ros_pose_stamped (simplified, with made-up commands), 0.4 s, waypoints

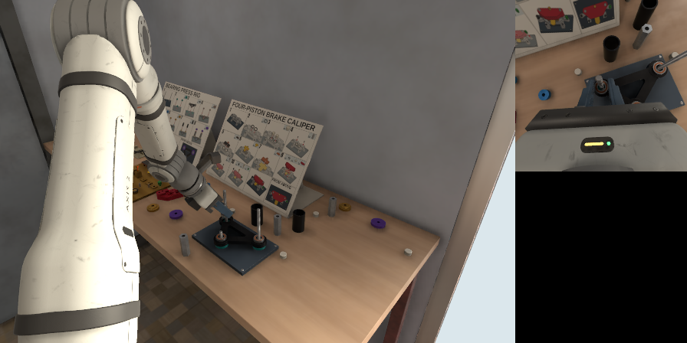R 556 319 62, 57 -20 -80, -34 -94 0, 25. Base. Camera 46 -217 571, 68 56 -47, 63 -78 -1
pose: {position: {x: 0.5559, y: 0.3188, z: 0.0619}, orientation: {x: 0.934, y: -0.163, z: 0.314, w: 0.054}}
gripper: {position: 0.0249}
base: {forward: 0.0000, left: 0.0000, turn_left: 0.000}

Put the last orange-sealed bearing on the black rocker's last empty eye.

pose: {position: {x: 0.5559, y: 0.3187, z: 0.0479}, orientation: {x: 0.934, y: -0.163, z: 0.313, w: 0.054}}
gripper: {position: 0.0000}
base: {forward: 0.0001, left: 0.0000, turn_left: 0.001}
